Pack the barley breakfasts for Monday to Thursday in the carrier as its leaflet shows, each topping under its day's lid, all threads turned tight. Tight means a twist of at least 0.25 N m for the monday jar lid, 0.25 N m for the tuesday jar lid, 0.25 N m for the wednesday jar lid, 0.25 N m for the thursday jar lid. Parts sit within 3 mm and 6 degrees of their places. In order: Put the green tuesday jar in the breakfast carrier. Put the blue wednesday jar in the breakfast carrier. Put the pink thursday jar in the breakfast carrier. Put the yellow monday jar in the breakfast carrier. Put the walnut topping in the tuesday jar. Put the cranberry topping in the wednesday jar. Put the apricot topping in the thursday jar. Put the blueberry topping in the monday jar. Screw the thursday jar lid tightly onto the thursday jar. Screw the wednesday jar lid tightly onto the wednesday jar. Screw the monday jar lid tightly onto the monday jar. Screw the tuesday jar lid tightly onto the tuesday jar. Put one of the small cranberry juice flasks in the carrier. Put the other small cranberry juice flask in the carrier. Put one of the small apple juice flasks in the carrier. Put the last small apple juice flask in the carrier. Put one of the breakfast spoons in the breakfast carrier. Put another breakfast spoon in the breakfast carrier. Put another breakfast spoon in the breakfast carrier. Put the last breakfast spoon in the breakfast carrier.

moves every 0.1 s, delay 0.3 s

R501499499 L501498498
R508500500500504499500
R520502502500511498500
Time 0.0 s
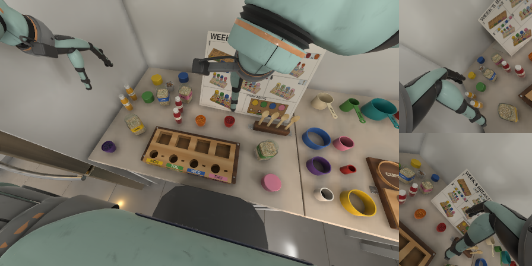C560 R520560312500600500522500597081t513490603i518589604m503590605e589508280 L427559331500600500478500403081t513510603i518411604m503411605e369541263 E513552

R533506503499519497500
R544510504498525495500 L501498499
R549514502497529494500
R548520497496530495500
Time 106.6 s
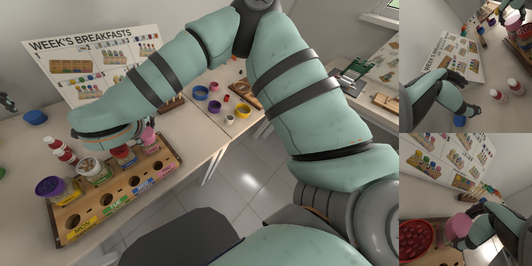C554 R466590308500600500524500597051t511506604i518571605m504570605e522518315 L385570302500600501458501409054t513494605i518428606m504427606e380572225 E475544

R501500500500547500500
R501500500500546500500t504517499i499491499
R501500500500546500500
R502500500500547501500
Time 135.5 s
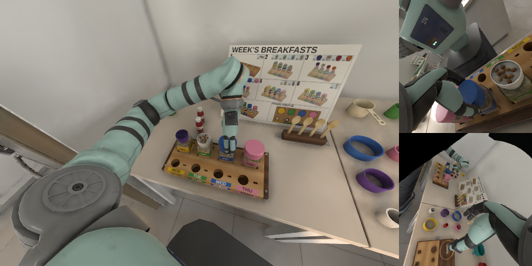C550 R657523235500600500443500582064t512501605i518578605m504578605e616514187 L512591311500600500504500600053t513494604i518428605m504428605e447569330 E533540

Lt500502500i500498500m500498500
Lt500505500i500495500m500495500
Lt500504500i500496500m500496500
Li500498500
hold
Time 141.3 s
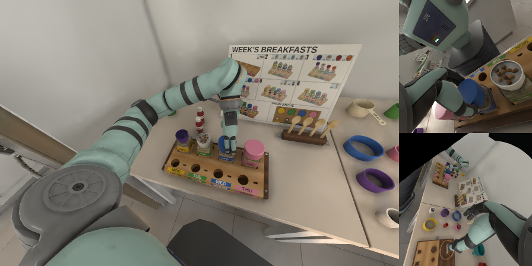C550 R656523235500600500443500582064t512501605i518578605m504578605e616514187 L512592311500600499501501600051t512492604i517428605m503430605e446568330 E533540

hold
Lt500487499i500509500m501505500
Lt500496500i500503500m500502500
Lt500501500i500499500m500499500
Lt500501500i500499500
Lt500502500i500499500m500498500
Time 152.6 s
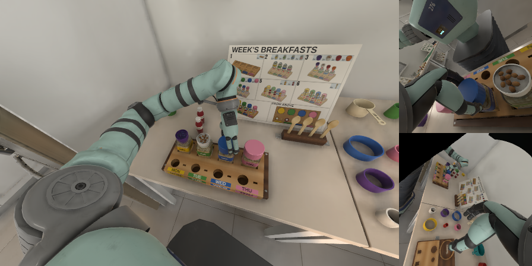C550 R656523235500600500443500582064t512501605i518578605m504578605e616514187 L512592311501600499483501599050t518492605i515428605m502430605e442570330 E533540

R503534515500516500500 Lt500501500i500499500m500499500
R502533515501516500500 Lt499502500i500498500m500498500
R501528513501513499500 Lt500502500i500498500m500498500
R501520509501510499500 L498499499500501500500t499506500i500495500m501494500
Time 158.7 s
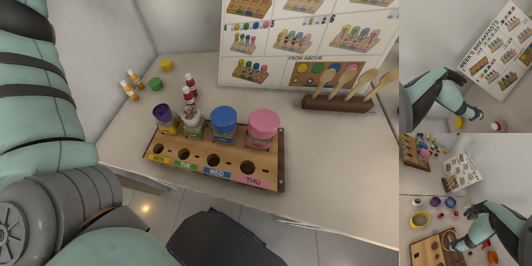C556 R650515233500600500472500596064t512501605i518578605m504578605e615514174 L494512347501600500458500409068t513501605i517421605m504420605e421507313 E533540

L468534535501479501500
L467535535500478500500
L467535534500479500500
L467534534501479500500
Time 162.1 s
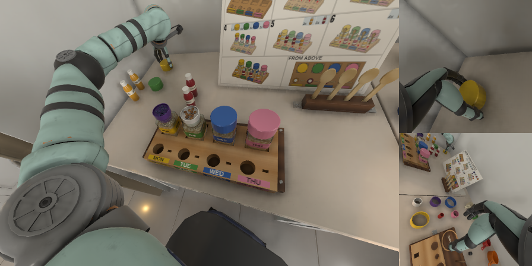C556 R650515232500600500472500596064t512501605i518578605m504578605e615514174 L442581403500600500569500428068t513501605i517420605m504420605e420533321 E533540

Lt500495500i500506500m500506500
Lt500489500i500512500m500511500
Lt500489500i500512500m500512500
Lt500489500i500512500m500512500
Lt500497500i500502500m500499500
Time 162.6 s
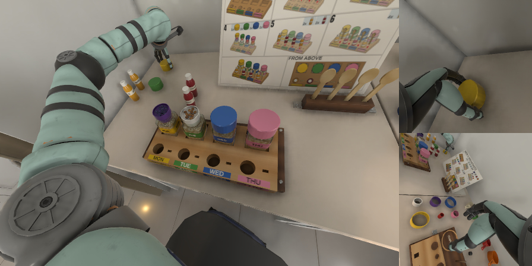C556 R650515232500600500472500596064t512501605i518578605m504578605e615514174 L442582403500600500569500428066t513500605i517422605m504421605e420534321 E533540

Lt500490500i500504500m500499500
Lt501483499i500508499m500501499
Lt501482499i500510499m500504499
L499491498500501500500i500512499m500506499
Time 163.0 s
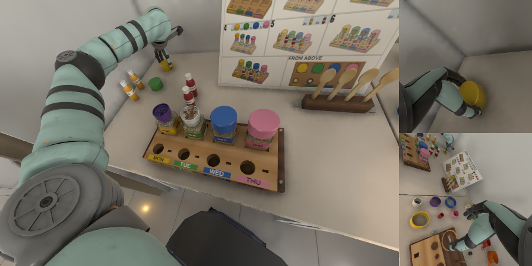C556 R650515232500600500472500596064t512501605i518578605m504578605e615514174 L442582403500600500569500428054t513496605i518430605m504430606e420534321 E533540

L499477498t501483498m500507499
L500461499500502500500
L500448498500504500500i499512499m500506499
L503441494500505500500
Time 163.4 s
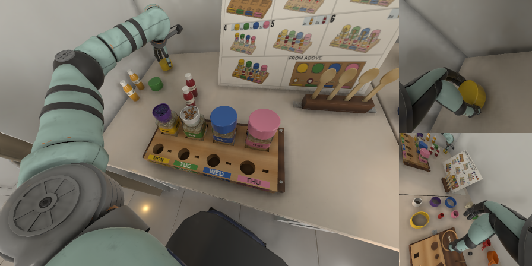C556 R650515232500600500472500596064t512501605i518578605m504578605e615514174 L442580403499600499569500427052t513493605i518429605m503429605e420533321 E533540

L507441489500505500500
Re500500504 L514448480500505500500e502479495
L523458468500505500500
L529469460500505500500
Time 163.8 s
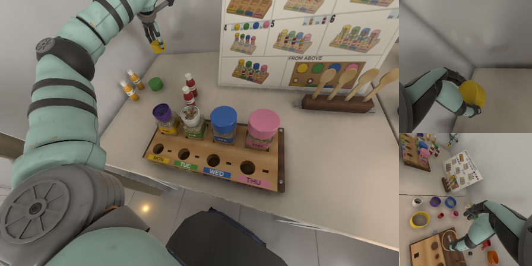C556 R650515232500600500472500596064t512501605i518578605m504578605e615514174 L443557402500600500564500423051t513493605i518429605m503429605e420526320 E533540

L533481455500505500500
L533491455499504500500
L530497459498504500500
L524500468499503500500
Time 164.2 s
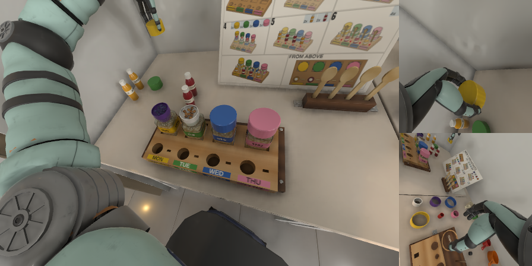C556 R650514232500600500472500596064t512501605i518578605m504578605e614514174 L454540387500600501558501418051t513493604i518429605m503429605e417517316 E533540

L517501478499502499500
L510501486
hold
hold
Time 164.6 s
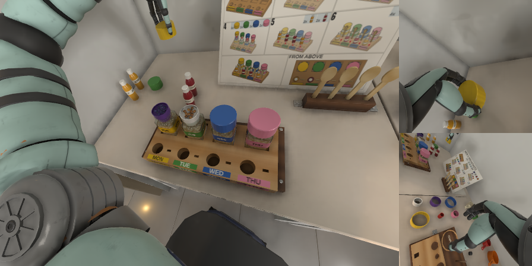C556 R650514232500600500472500596064t512501605i518578605m504578605e614514174 L466539371499600501553502415051t513493604i518429605m503429605e415514314 E533540

L499499499499500500500
L499499499
hold
B497497504
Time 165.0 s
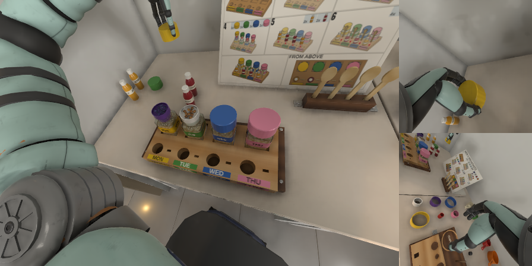C556 R650514232500600500472500596064t512501605i518578605m504578605e614514174 L468539369500600500553500415051t513493604i518429605m503429605e416513314 E533540

B488489517
B478479534
B469471547
B463466554
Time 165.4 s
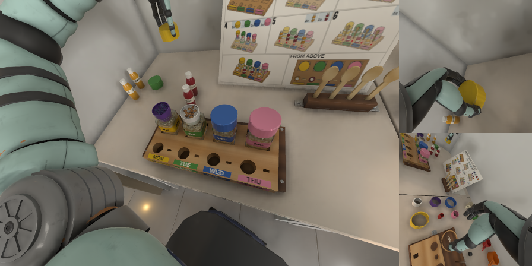C556 R650514232500600500472500596064t512501605i518578605m504578605e614513173 L468540369500600499553499415051t513493604i518429605m503429605e416513314 E533540

B463466555
B467470549
B475477538
B486487522
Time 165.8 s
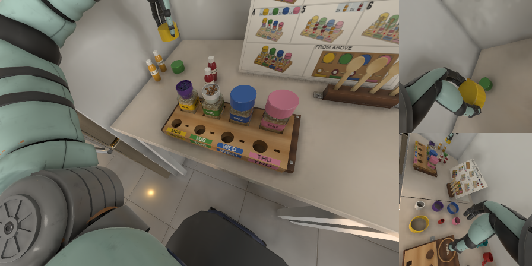C556 R650514232500600501472499596064t512501605i518578605m504578605e614514173 L468539369500600500553500415051t513493604i518429605m503429605e418513318 E533540

hold
hold
hold
hold
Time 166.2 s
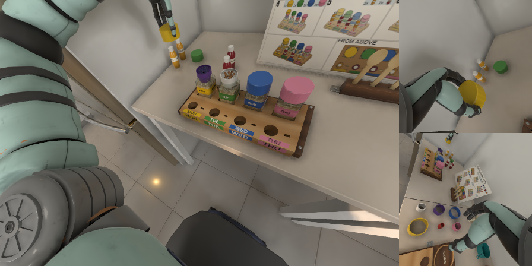C556 R650515233500600501472499596064t512501605i518578605m504578605e614514176 L468539370500600500553500415051t513493604i518429605m503429605e416514316 E533540

hold
hold
hold
hold
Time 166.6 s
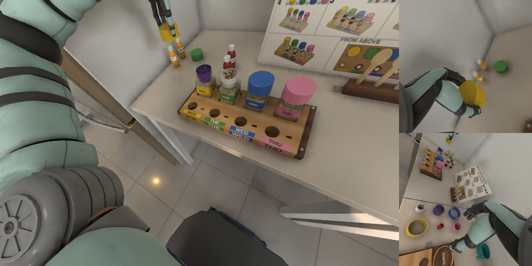C556 R650514232500600500472500596064t512501605i518578605m504578605e614514174 L468539369500600500553500415051t513493604i518429605m503429605e416513313 E533540

hold
hold
L506501490500502500500
L514504480500505500500
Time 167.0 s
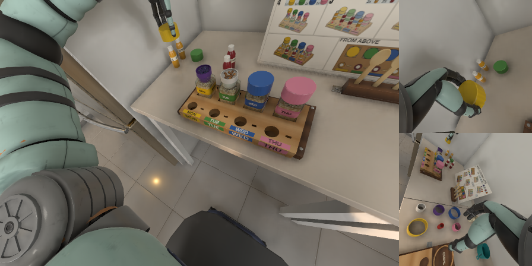C556 R650514232500600500472500596064t512501605i518578605m504578605e614514174 L468539369500600500553500415051t513493604i518429605m503429605e416513313 E533540

L522507472500507500500
L527508465500508500500
L529509463500509500500
L528509463499509500500
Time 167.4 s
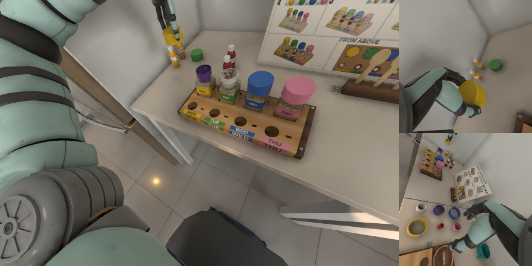C556 R650514232500600500472500596064t512501605i518578605m504578605e614514174 L472541363500600500548500412051t513493604i518429605m503429605e416513313 E533540

L524509468499508499500
L520508474499507499500
L513506481499505500500
L508505488499503500500
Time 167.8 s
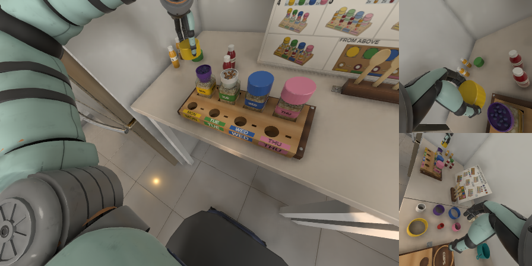C556 R650514232500600500472500596064t512501605i518578605m504578605e614514174 L485546348499600501536501407051t513493604i518429605m503429605e419511314 E533540

L504504494
L501503497
hold
L499499499500501500500
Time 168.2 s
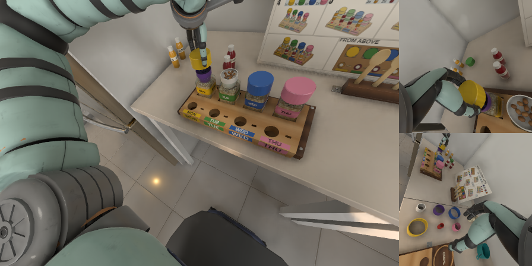C556 R650514232500600500472500596064t512501605i518578605m504578605e614514174 L491549341499600500530500405051t513493604i518429605m503429605e423510315 E533540

hold
hold
hold
hold
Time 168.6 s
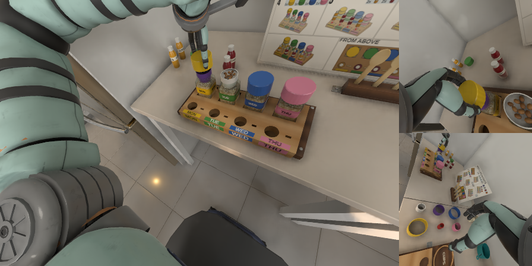C556 R650514232500600500472500596064t512501605i518578605m504578605e614514174 L491550340499600500529500404051t513493604i518429605m503429605e423510315 E533540

L498499500
hold
L498499500
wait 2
L498501498
L498503498501500499500
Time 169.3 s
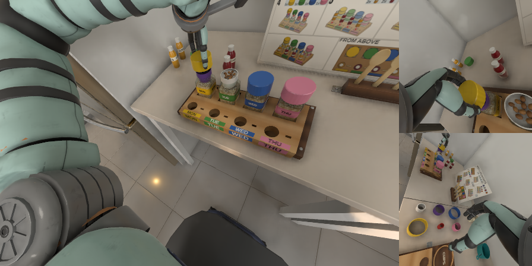C556 R650514232500600500472500596064t512501605i518578605m504578605e614514174 L491550341499600500529500404051t513493604i518429605m503429605e423510315 E533540

L499504499
L499506499
L499507499
L498508499
L499508499
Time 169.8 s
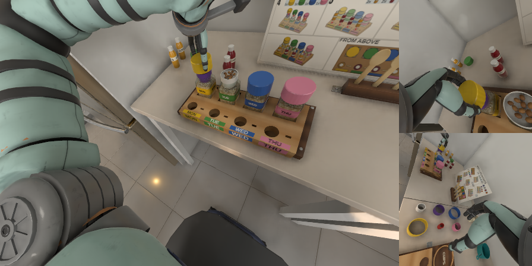C556 R650514232500600500472500596064t512501605i518578605m504578605e614514174 L491552340500600501529500404051t513493604i518429605m503429605e422511316 E533540

L499507500
L499506500
L499503499500501500500
L499501499500509500500
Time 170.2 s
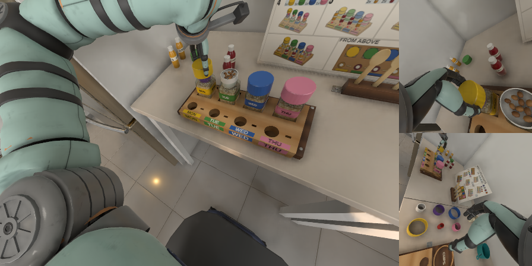C556 R650514232500600500472500596064t512501605i518578605m504578605e614514174 L491556340500600501529501404051t513493604i518429605m503429605e422513316 E533540

L499499499500518500500
L498499499500526500500
L498500499500534500500
L499500499499540500500
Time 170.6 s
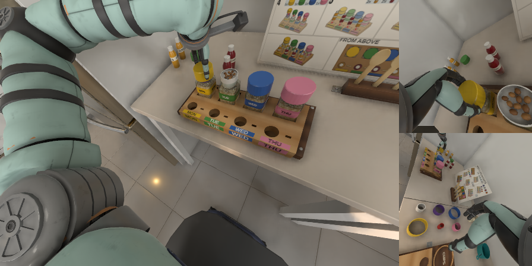C556 R650514232500600500472500596064t512501605i518578605m504578605e614514174 L491558340500600501524501403051t513493604i518429605m503429605e421515316 E533540

L499500499499545499500
L498500499500547499500
L498499499500547499500
L499500499500547499500i499513499m502506500
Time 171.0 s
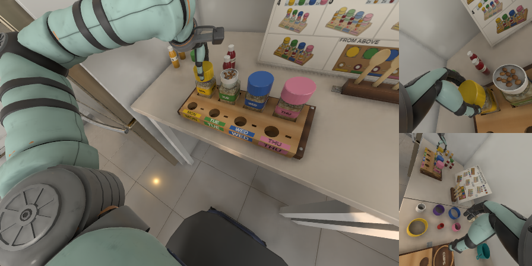C556 R650514232500600500472500596064t512501605i518578605m504578605e614514174 L491558340499600500475500403051t514493604i517429605m503429605e410520313 E533540

L499500499500547499500
L499499499500547500500
L499500500500546500500
L499500499499547500500
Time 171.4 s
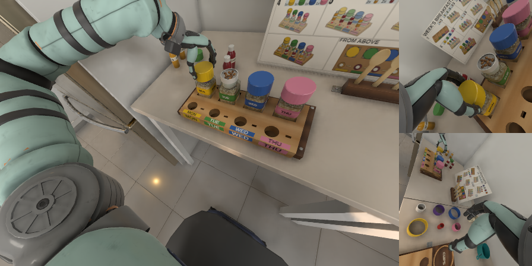C556 R650514232500600500472500596064t512501605i518578605m504578605e614514174 L491558340500600501417500444051t513493604i517429605m503429605e400522307 E533540

L499499499499545500500
L499500499500537500500
L499499499500526500500
L499499499500515500500
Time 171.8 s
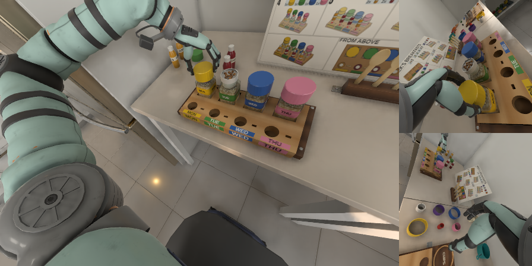C556 R650514232500600500472500596064t512501605i518578605m504578605e614514174 L491558340500600501401500513051t513493604i517429605m504429606e404526311 E533540

L499499499500508500500
hold
hold
Lt500487499i500509499m500504499
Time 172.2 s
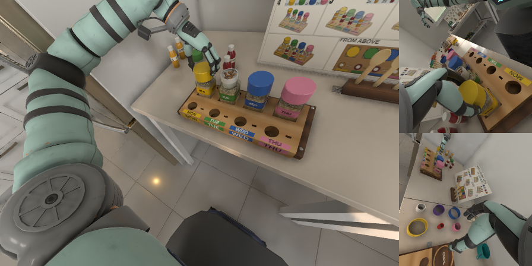C556 R650514232500600500472500596064t512501605i518578605m504578605e614514174 L491559340501600500415501552051t513494604i517429605m504429606e411530316 E533540

Lt500496500i500503500m500502500
Lt500501500i500499500m500499500
Lt500501500i500499500m500499500
Lt500501500i500498500m500498500
Lt500502500i500498500m500497500
Lt500505500i500495500m500494500
L499499499t500504500m500495500
Lt499502500
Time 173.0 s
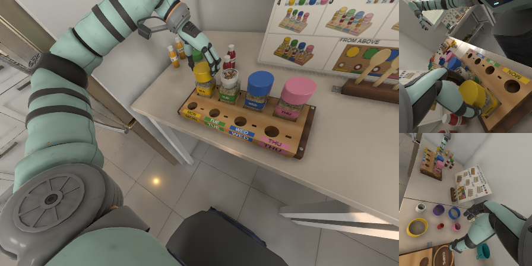C556 R650514232500600500472500596064t512501605i518578605m504578605e614514174 L491559340501600500416501555056t513496604i517427605m504428606e412530317 E533540

hold
L499499499500499500500
L499499499500491500500m499500500
L499499500500482500500e490494494
L499498500500473500500
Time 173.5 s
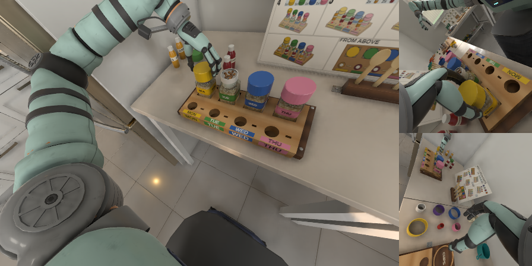C556 R650514232500600500472500596064t512501605i518578605m504578605e614514174 L491559340501600500416501555064t513500604i517423605m504422606e412530317 E533540

L499498499500465500500
L499498499500457500500
L499498500500450500500
L499498499500447499500
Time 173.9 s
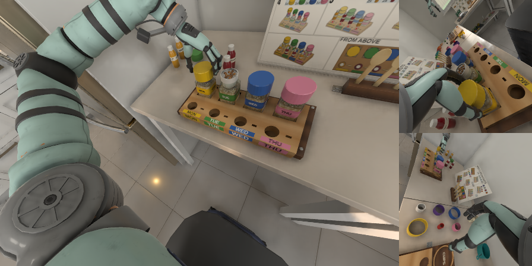C556 R650514232500600500472500596064t512501605i518578605m504578605e614514174 L491559340500600500405500531064t513499604i517423605m503422606e407527313 E533540

L500499499501446499500
L500498500501445500500
L500498500500445499500
L500498500501445499500
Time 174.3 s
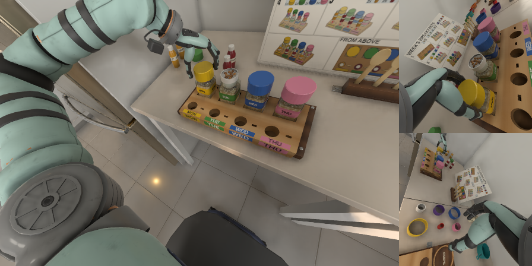C556 R650514232500600500472500596064t512501605i518578605m504578605e614514174 L491559340499600500409499459064t513499604i517423605m503422606e400523307 E533540

L499498500501447501500e540489520
L499497500501455501500
L500497500501466501500
L499498500501477501500
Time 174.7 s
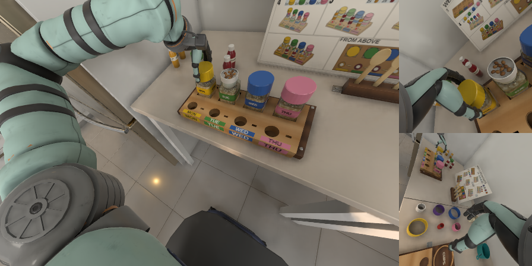C556 R650514232500600500472500596064t512501605i518578605m504578605e614514174 L491559340501600499460499409064t512499604i517423605m503422606e408522312 E533540

L498498500501485501500
L499498499500493501500
L499498499500498501500
hold
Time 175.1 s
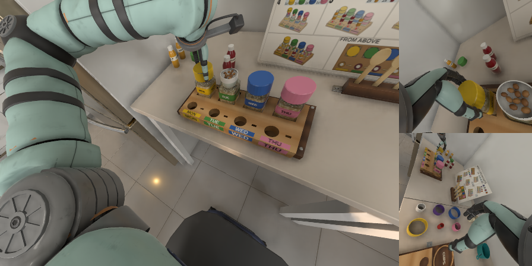C556 R650514232500600500472500596064t512501605i518578605m504578605e614514174 L490559340501600500523500403064t512499604i517423605m503422606e420516317 E533540

hold
Lt500497500i500503500m500502500
Lt500491500i500509500m500508500
Lt500487500i500512500m500512500
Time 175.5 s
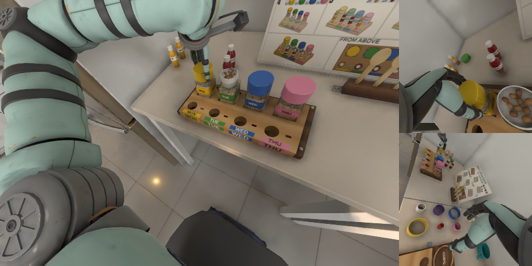C556 R650514232500600500472500596064t512501605i518578605m504578605e614514174 L490558340500600500530500405064t512499604i517423605m503422606e422514317 E533540

Lt500488500i500512500m500512500
Lt500497500i500501500m500499499
Lt501490500i500505500m501500499
Lt501483499i500509499m501502499
Lt501482498i500511499m500505499
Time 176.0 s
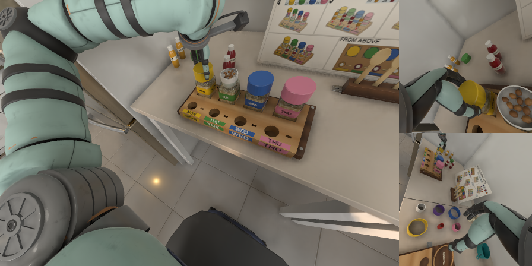C556 R650514232500600500472500596064t512501605i518578605m504578605e614514174 L490558340500600500530501405053t513495604i518429606m503430606e422514317 E533540

L499499500500502500500t501482498i499512499m500506499
L499499500500509500500
L499499500500517499500
L499499499500527499500i500512499
L499499499500534500500
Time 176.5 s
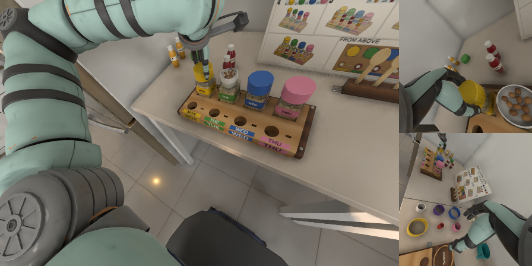C556 R650514232500600500472500596064t512501605i518578605m504578605e614514174 L491558340499600500526501404052t513493604i518429605m503429605e422514317 E533540

L499499499500540500500
L499499499500545500500
L499499499500547499500
L499499499500547499500
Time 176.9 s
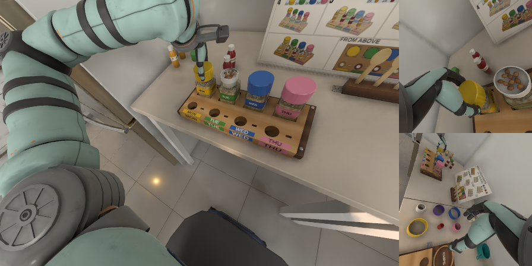C556 R650514232500600500472500596064t512501605i518578605m504578605e614514174 L491559340500600500482500402051t513493604i518429605m503429605e413520315 E533540

L499499499500546499500
L499499499499546500500
L499499499499547500500
L499499499500547499500
